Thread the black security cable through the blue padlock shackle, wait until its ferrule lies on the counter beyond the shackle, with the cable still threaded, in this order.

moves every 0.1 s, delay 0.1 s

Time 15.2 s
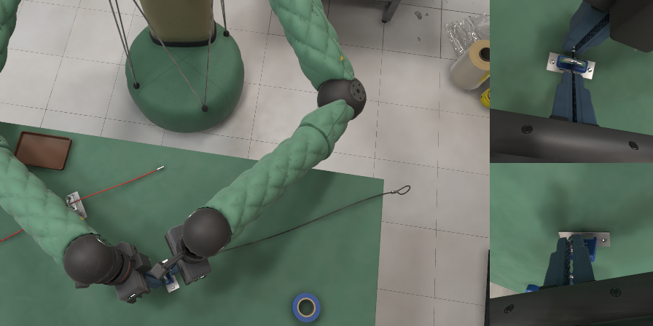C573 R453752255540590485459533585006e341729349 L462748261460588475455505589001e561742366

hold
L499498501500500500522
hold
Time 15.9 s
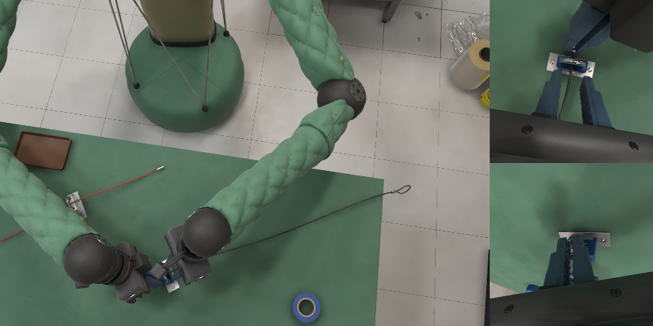C573 R453752255540590485459533585006e341729349 L462748261460588475455505589023e561742366

R496497499 L501495502
R489494496501501500500 L503489503
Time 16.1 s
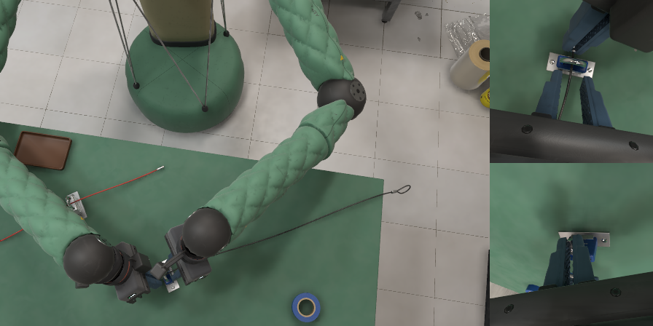C573 R453752255540590485459533585006e341729349 L462748261460588475455505589023e561742366

R476493494502504500500 L506481506500500500527
R463494494502506499500 L509473510e505489499
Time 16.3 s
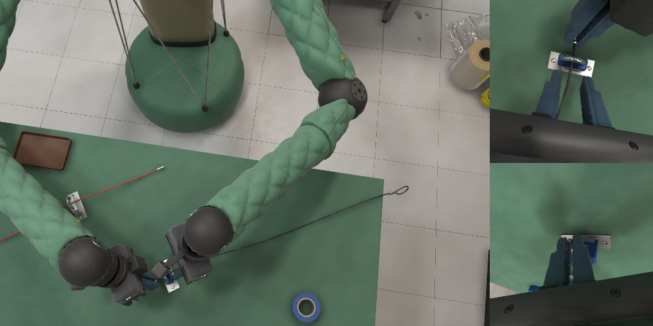C573 R451751253540590485460532586006e340728349 L463745262460588475455505589023e561741366

R453496496503508499500 L512467516e510487501
R448498498504510499500 L513463522e512488503
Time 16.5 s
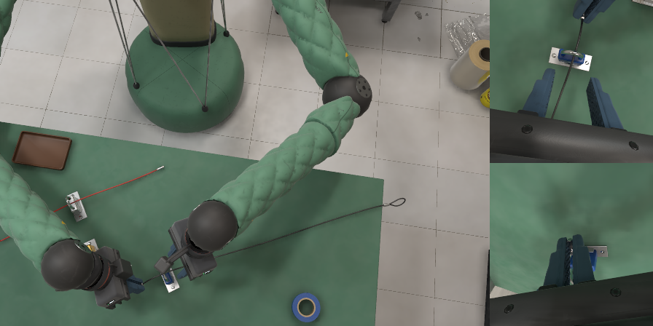C573 R442751252540590485464531588006e336728350 L466740264460588475455505589049e563739366

R446501499504511499500 L515464524e513490505
R445502499504510499500 L515466523
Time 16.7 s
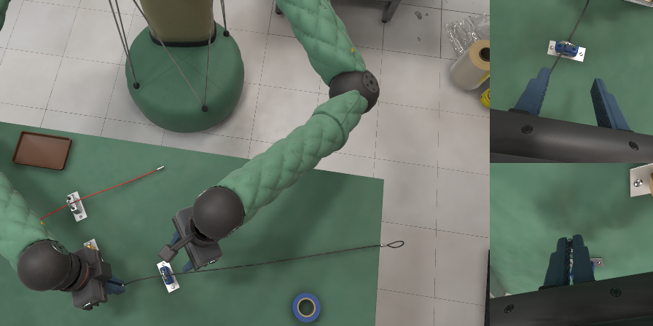C573 R431751252539591484471528592006e329728352 L469732269460588475455505589050e567736368

R447503499504509499500 L512473520500500500500
R451504499504508499500 L507481514
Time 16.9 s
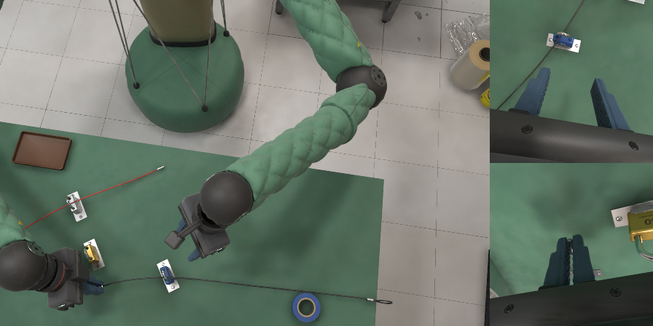C573 R420752251539591484478526594006e322729356 L472726274460588475455505589050e571733369

R456508498503507499500 L504489508
R460510498502505500500 L501494504
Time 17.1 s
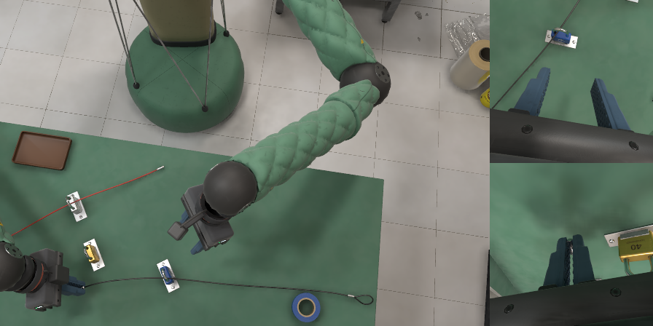C573 R410753251539591484484523596006e316729359 L474722276460588474455506589050e573732370

R466510498502504500500
R474506498
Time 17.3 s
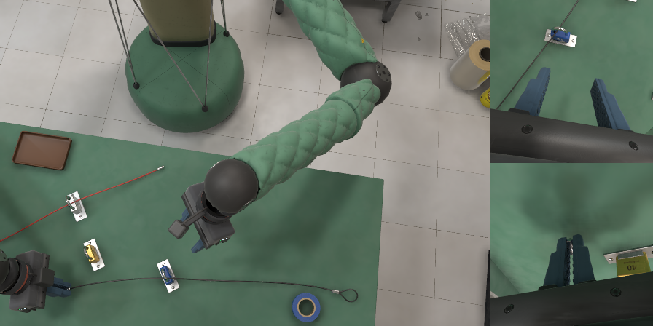C573 R401756250538591484487522597006e311730361 L474722276460588475455505589050e573732371

R484504499501502500500
hold
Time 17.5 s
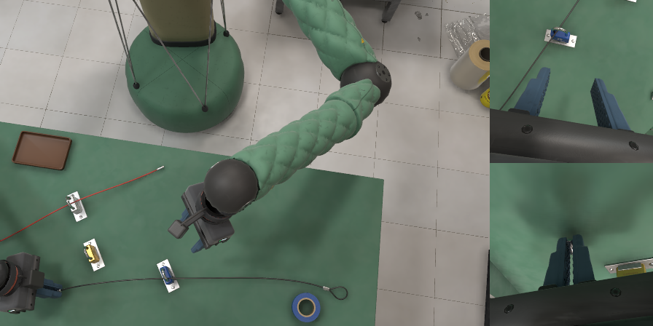C573 R397757249538591485489521597006e309731363 L474722276460588475455505589050e573732370

hold
hold
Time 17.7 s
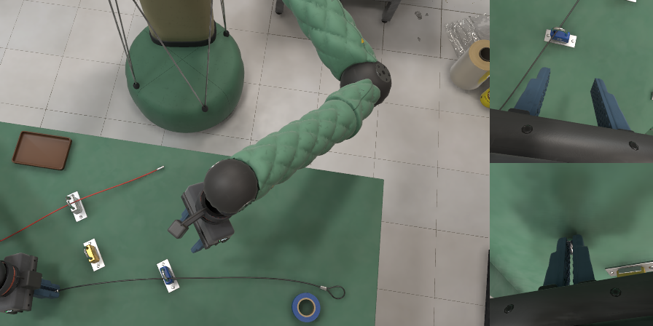C573 R396758249538591485490521597006e308731363 L474722276460588475455505589050e573732370

R500498501500500500510
hold
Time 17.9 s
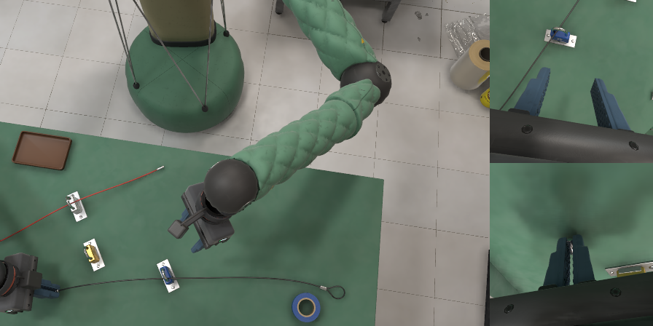C573 R396758249538591485490521597006e308731363 L474722276460588475455505589050e573732370

hold
hold
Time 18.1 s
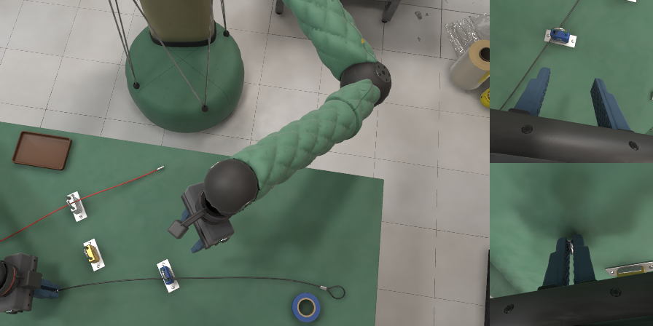C573 R396757249538591485490521597015e308731363 L474722276460588475455505589050e573732370

hold
hold
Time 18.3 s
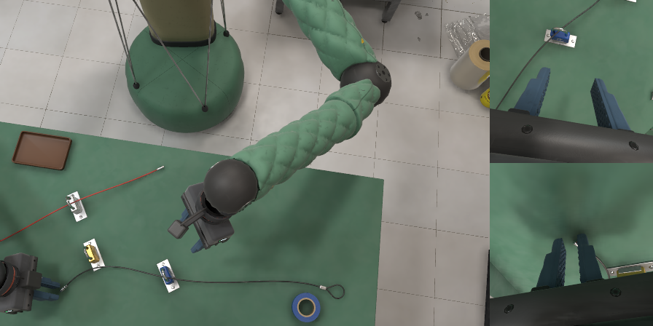C573 R396757249538591485490521597016e308731363 L474722276460588475455505589050e573732370

R499495502
R498488502
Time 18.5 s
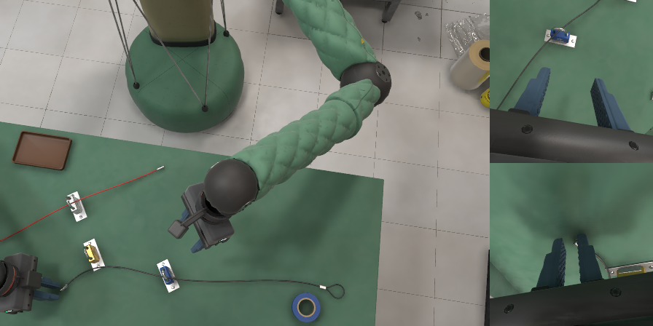C573 R396757249538591485490521597016e308731363 L474722276460588475455505589050e573732370

R497477503499500500534
R495467505
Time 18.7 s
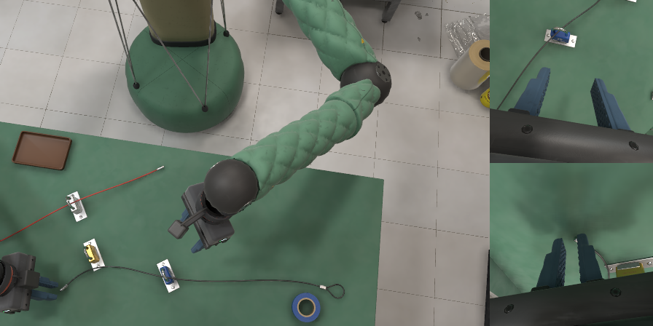C573 R395755250538591485490521597016e308730363 L474722276460588475455505589050e573732370

R493461508
R491459511
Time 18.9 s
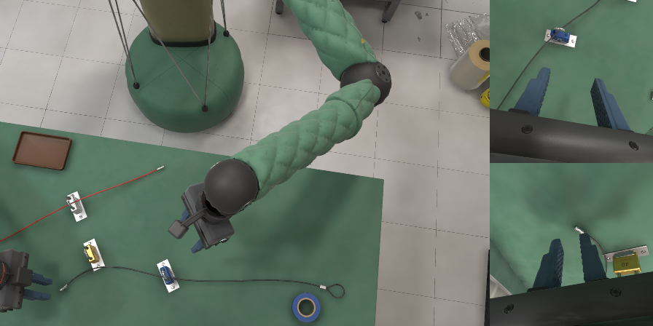C573 R394747251538591484490522597032e306727363 L474722276460588475455505589050e573732370

R492465511
R494473508
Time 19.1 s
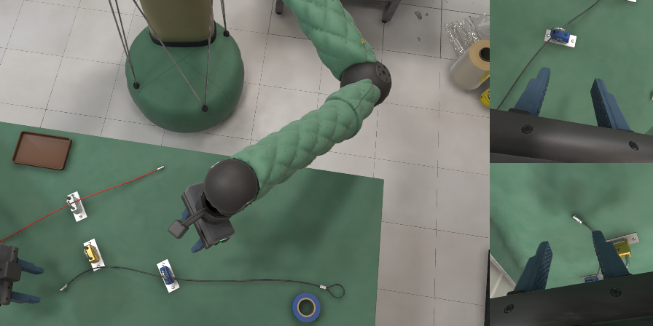C573 R392739253538591484490522597050e304724364 L474722276460588475455505589050e573732370

R496484505
hold
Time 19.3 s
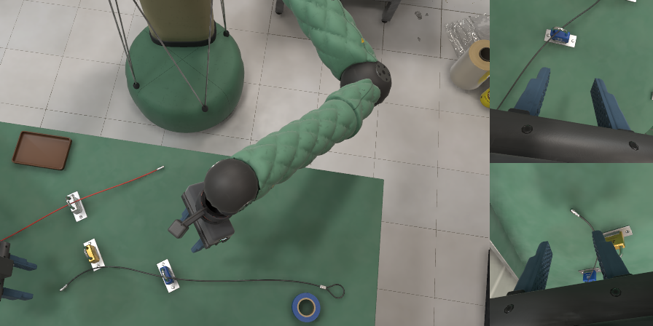C573 R391735254538591484490522597050e303722364 L474722276460588475455505589050e573732370

R500497501
hold
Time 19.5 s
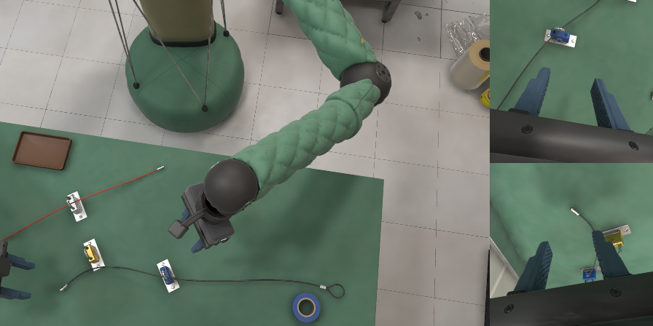C573 R391734254538591484490521597050e303721364 L474722276460588475455505589050e573732370

hold
hold
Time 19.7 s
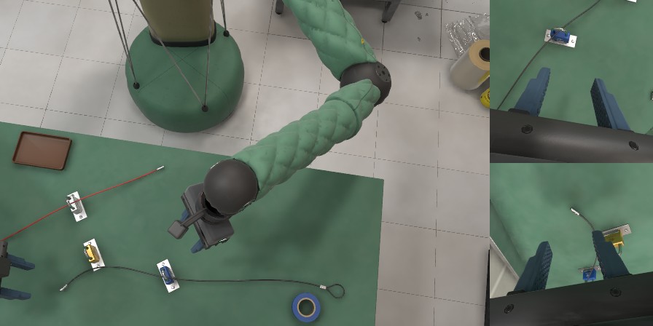C573 R391734254538591484490521597050e303721364 L474722276460588475455505589050e573732370

hold
hold
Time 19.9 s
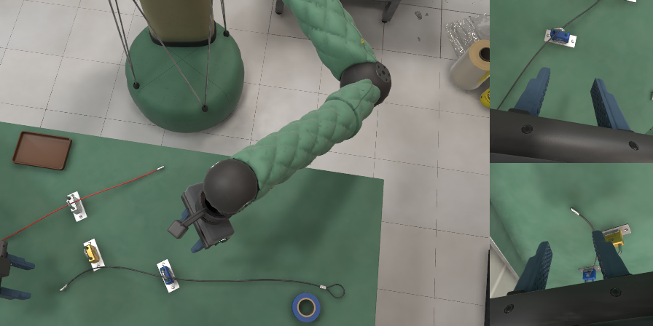C573 R391734254538591484490521597050e303721364 L474722276460588475455505589050e573732370

hold
hold
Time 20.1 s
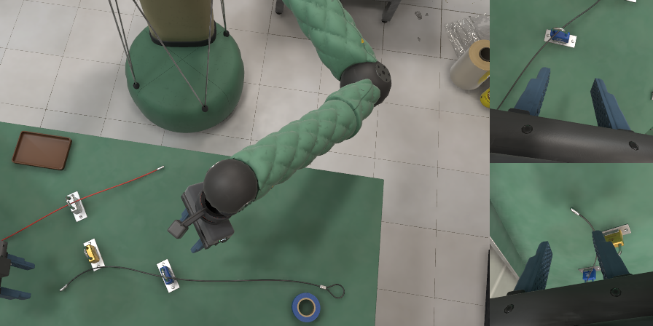C573 R391734254538591484490521597050e303721364 L474722276460588475455505589050e573732370

hold
hold
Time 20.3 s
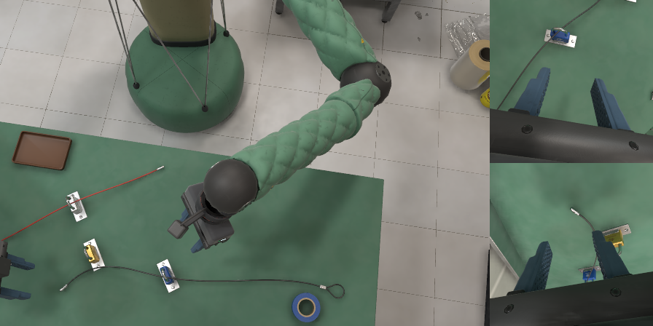C573 R391734254538591484490521597050e303721364 L474722276460588475455505589050e573732370

hold
hold
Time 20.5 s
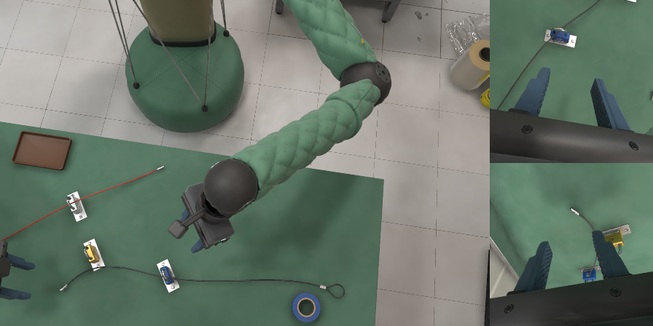C573 R391734254538591484490521597050e303721364 L474722276460588475455505589050e573732370

hold
hold
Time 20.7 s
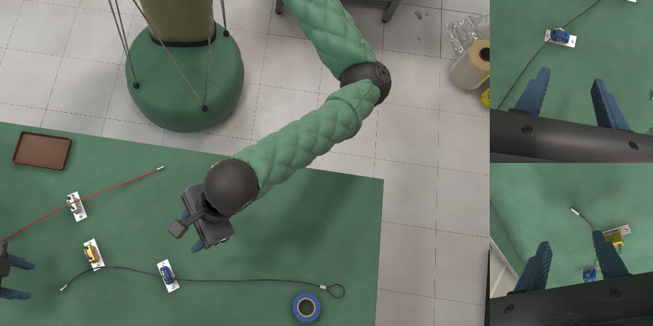C573 R391734254538591484490521597050e303721364 L474722276460588475455505589050e573732370

hold
hold
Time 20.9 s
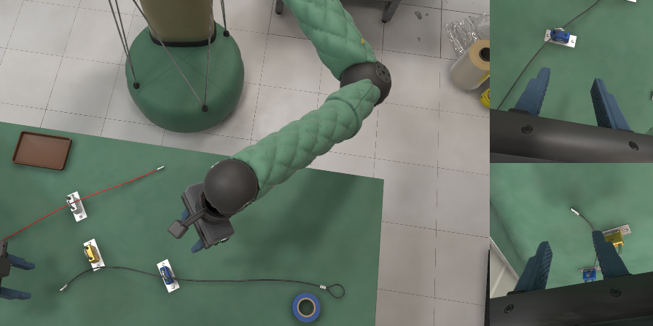C573 R391734254538591484490521597050e303721364 L474722276460588475455505589050e573732370

done
